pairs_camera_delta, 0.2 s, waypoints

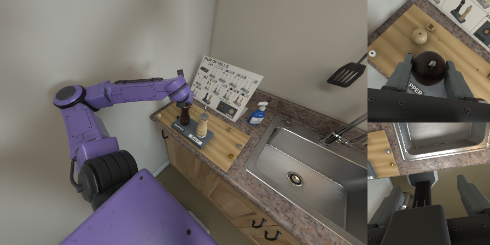R 480 -51 199, 0 66 75, 76 49 -43, 94. L 6 -107 621, 14 4 99, 98 16 -14, 53. Base. Head 41 49. Camera 603, 0 -66 -75

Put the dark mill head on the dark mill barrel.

R: position x=+0 y=+0 z=+0 | L: position x=+0 y=+0 z=+1 grip=-10 | base forward=+0 left=+0 turn_left=+0.0
